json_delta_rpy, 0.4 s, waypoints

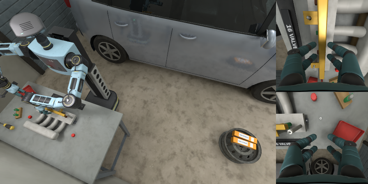R 372 -270 1001, 0 0 -100, -1 -100 0, 26, tips 18 -21 131, 19 22 131, -19 22 131, -19 -21 131. L 405 -1 946, 0 0 -100, 100 -1 0, 27, tips 19 21 131, 19 -22 131, -19 -22 131, -19 22 131. Base. Camera 511 877 1950, -42 -21 -88, -34 94 -6

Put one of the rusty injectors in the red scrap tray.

{"right": {"position": {"x": 0.0, "y": 0.1, "z": 0.0}, "rotation": {"roll": -0.1, "pitch": 0.0, "yaw": 0.0}, "grip": 0.23, "thumb": {"thumb_x": 0.0, "thumb_y": -0.1, "thumb_z": -0.4}, "index": {"index_x": 0.0, "index_y": 0.1, "index_z": -0.1}, "middle": {"middle_x": 0.0, "middle_y": 0.1, "middle_z": -0.1}, "ring": {"ring_x": 0.0, "ring_y": -0.1, "ring_z": -0.1}}, "left": {"position": {"x": -0.6, "y": 0.2, "z": -7.5}, "rotation": {"roll": 0.1, "pitch": 0.1, "yaw": 0.0}, "grip": 0.02, "thumb": {"thumb_x": 0.0, "thumb_y": -4.5, "thumb_z": 0.0}, "index": {"index_x": 0.0, "index_y": 6.1, "index_z": 0.1}, "middle": {"middle_x": 0.0, "middle_y": 9.6, "middle_z": 0.0}, "ring": {"ring_x": 0.0, "ring_y": -5.2, "ring_z": 0.1}}}
